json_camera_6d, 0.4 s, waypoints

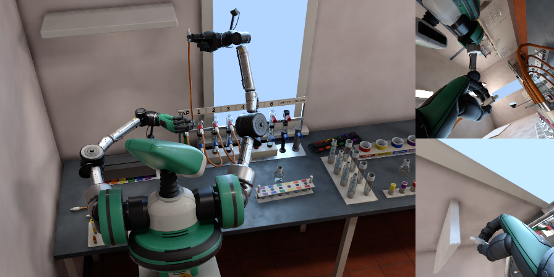R -68 -402 1841, -100 -2 1, 1 -8 100, 9, tips 15 32 125, 23 56 126, 6 57 125, -11 43 56, -22 42 51. L -71 -69 2000, 94 -22 26, -33 -50 80, 10, tips 15 -35 125, 24 -61 125, 6 -59 126, -10 -41 65, -21 -39 58. Base. Camera 1520, -2 -79 -62
{"right": {"position": [-0.068, -0.402, 1.841], "rotation": [0.020, -0.997, -0.079, 0.011, -0.079, 0.997], "gripper": 0.009, "thumb": [0.015, 0.032, 0.125], "index": [0.023, 0.056, 0.126], "middle": [0.006, 0.057, 0.125], "ring": [-0.011, 0.043, 0.056], "little": [-0.022, 0.042, 0.051]}, "left": {"position": [-0.071, -0.069, 2.000], "rotation": [0.043, 0.837, 0.546, -0.333, -0.503, 0.798], "gripper": 0.010, "thumb": [0.015, -0.035, 0.125], "index": [0.024, -0.061, 0.125], "middle": [0.006, -0.059, 0.126], "ring": [-0.010, -0.041, 0.065], "little": [-0.021, -0.039, 0.058]}, "base": [0.000, 0.000, 0.000]}

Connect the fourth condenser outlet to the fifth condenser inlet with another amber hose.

{"right": {"position": [-0.067, -0.402, 1.841], "rotation": [0.027, -0.997, -0.075, 0.007, -0.075, 0.997], "gripper": 0.000, "thumb": [0.020, 0.054, 0.118], "index": [0.020, 0.041, 0.119], "middle": [0.006, 0.049, 0.122], "ring": [-0.011, 0.043, 0.055], "little": [-0.022, 0.042, 0.051]}, "left": {"position": [-0.073, -0.069, 2.000], "rotation": [0.031, 0.835, 0.549, -0.326, -0.511, 0.795], "gripper": 0.000, "thumb": [0.017, -0.057, 0.116], "index": [0.022, -0.050, 0.121], "middle": [0.005, -0.049, 0.120], "ring": [-0.010, -0.040, 0.061], "little": [-0.021, -0.039, 0.054]}, "base": [0.000, 0.000, 0.000]}
